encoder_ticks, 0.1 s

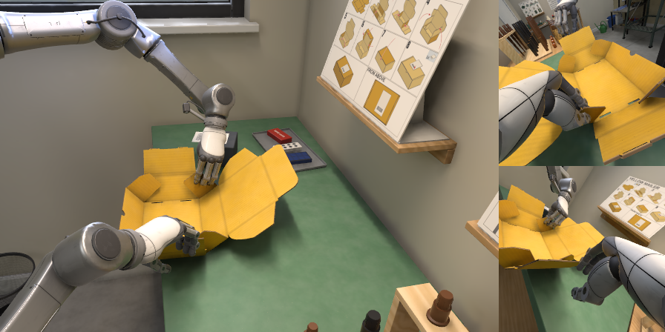R joints 13 62 -46 136 11 -40 46, 505 -179 920, 30 23 -93, 74 56 38, 35, tips 14 25 134, 25 76 135, 6 77 135, -11 77 131. L joints 85 42 -128 62 -7 60 77, 628 167 871, -25 4 -97, 14 99 0, 1, tips 17 -40 135, 25 -56 136, 6 -57 136, -11 -58 132. Torso joints 751. Base. Camera 446 -803 1495, 28 82 -51, 95 -30 3
2193,2757,1522,3599,2172,1596,2570,35,14,25,134,25,76,135,6,77,135,-11,77,131,3017,2526,596,2754,1971,2736,2929,1,17,-40,135,25,-56,136,6,-57,136,-11,-58,132,751,0,0,2048

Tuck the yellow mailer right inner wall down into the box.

2193,2757,1522,3600,2171,1596,2570,35,14,25,134,24,76,135,6,77,135,-11,77,131,3017,2529,598,2763,1968,2726,2928,0,18,-54,130,23,-51,133,6,-55,134,-11,-55,131,751,0,0,2048
